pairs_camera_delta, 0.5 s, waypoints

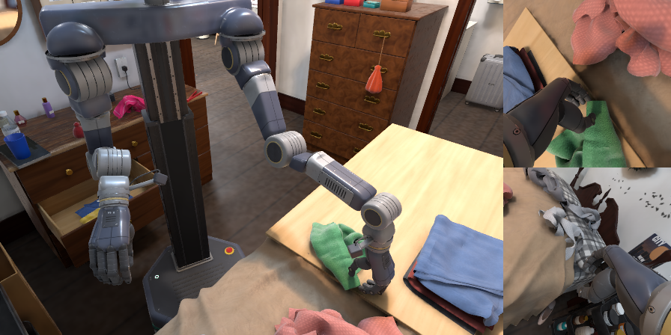R -271 221 692, 4 93 36, 16 35 -92, 39, tips 15 20 124, 22 74 126, 4 74 125, -13 75 122, -28 77 109. L 279 295 841, -33 51 80, -60 -76 24, 27, tips 16 -30 122, 21 -70 125, 4 -74 125, -12 -75 122, -27 -77 109. Base. Camera 1231, 0 -81 -58

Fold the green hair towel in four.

R: position x=+0 y=+0 z=+0 | L: position x=-4 y=-2 z=+5 rotation rx=+0.0 ry=+0.0 rz=+0.0 grip=-12 thumb thumb_x=+0 thumb_y=-8 thumb_z=-1 index index_x=+0 index_y=+6 index_z=-1 middle middle_x=+0 middle_y=+4 middle_z=+0 ring ring_x=+0 ring_y=+9 ring_z=+0 little little_x=+0 little_y=+8 little_z=+0 | base forward=+0 left=+0 turn_left=+0.0
